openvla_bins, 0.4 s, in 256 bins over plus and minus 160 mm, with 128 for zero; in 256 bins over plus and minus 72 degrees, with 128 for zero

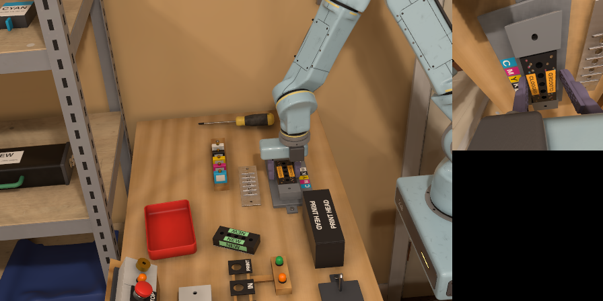R 158 49 1424, 6 82 57, -100 8 0, 48. Base. Camera 1755, -7 -82 -57

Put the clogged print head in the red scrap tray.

128 128 128 128 128 128 105 128 128 128
